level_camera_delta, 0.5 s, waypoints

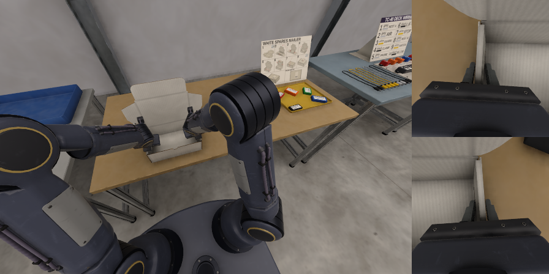R -48 575 476, 0 86 50, 94 -17 29, 24. L -289 577 402, -26 87 42, 95 15 29, 25. Base. Head -18 52. Camera 598, 0 79 62, 100 0 0

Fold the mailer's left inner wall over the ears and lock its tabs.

R496496501501500503516 L504496503502499500515 B500500500
